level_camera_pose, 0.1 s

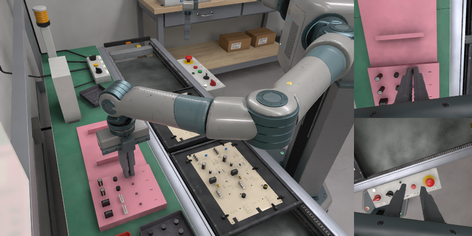R 53 511 1291, 0 100 0, 4 0 100, 36. L -134 628 546, 0 100 1, 89 0 46, 5. Base. Camera 662, 1 62 79, 100 -1 0
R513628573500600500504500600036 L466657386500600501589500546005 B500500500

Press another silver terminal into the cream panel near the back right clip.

L467655387500600501589500546000
